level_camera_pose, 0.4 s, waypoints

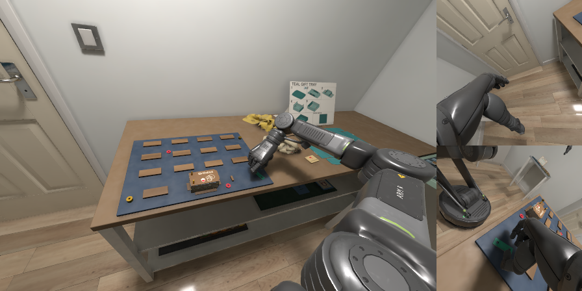R 215 446 416, 0 100 0, -79 0 -62, 16, tips 17 25 106, 17 69 107, 6 43 74, -10 40 66, -22 39 60. L -555 181 -104, 0 100 0, 61 0 -80, 96, tips 15 12 123, 21 -106 124, 4 -106 125, -13 -107 122, -28 -104 102. Base. Head -38 30. Camera 470, 6 61 79, 99 -10 0
R554611354500600500421500438016t500500500i500500500m500500500r500500500l500500500 L361545224500600500561500420096t500500500i500500500m500500500r500500500l500500500 B500500500 E500500

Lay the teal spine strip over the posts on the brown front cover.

R555617354500600500421500438016
